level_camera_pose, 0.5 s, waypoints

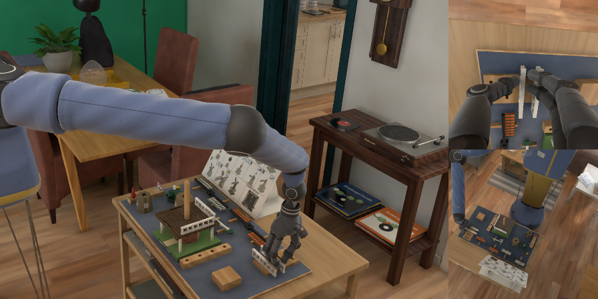R 227 1063 1348, -8 99 -6, -84 -10 -53, 13, tips 0 -18 176, 15 17 178, -15 17 178. Base. Camera 1126, 2 44 90, 100 -4 0
R557766587492599494416490447013t500500500i500500500m500500500 B500500500

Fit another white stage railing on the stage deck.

R557767587492600494416490447013
